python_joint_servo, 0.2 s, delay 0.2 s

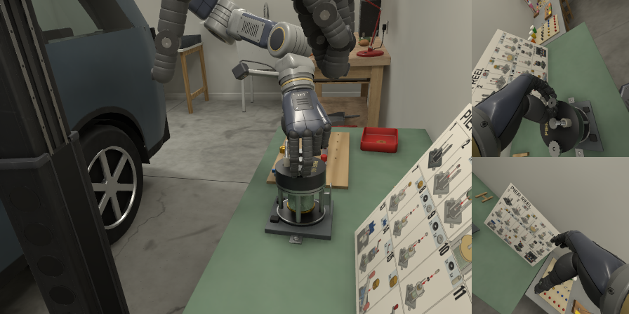R joints 93 49 -53 121 61 -100 1, 369 -393 1248, 0 0 -100, 100 0 0, 96, tips 15 -12 123, 21 106 124, 4 106 125, -13 107 122, -28 104 102. L joints 23 48 -90 77 68 -49 -33, 431 -59 995, 1 1 -100, -14 99 1, 16, tips 15 -31 124, 24 -61 126, 6 -63 125, -10 -42 56, -22 -41 52. Torso joints 817. Base. Camera 387 -644 1288, -11 90 -42, 99 8 -8
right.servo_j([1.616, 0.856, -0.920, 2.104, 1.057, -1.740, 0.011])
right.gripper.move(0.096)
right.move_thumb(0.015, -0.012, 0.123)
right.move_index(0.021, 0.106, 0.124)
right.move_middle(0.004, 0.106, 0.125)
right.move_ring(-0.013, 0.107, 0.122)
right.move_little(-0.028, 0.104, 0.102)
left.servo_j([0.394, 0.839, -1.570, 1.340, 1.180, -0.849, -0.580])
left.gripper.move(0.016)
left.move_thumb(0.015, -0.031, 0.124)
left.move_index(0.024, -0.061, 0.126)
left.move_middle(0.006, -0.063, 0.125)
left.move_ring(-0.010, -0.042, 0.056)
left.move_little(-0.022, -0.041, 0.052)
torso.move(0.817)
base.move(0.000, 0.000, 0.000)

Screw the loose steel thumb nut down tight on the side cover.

right.servo_j([1.615, 0.856, -0.920, 2.104, 1.057, -1.741, 0.013])
left.servo_j([0.088, 0.978, -1.410, 0.895, 1.674, -1.267, -1.585])
left.gripper.move(0.002)
left.move_thumb(0.015, -0.043, 0.120)
left.move_index(0.022, -0.053, 0.123)
left.move_middle(0.006, -0.057, 0.123)
left.move_ring(-0.011, -0.042, 0.056)
left.move_little(-0.021, -0.041, 0.052)
